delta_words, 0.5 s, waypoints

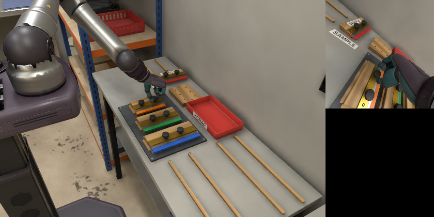R -32 649 919, 0 100 0, 89 0 46, 9, tips 8 29 124, 21 61 125, 7 45 69, -10 42 62, -21 41 56. Base. Camera 1552, 0 61 79, 100 0 0

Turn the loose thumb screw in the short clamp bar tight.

R down 1 tipaway 0 open 9t508494500i495507500m500500500r500500500l500500500
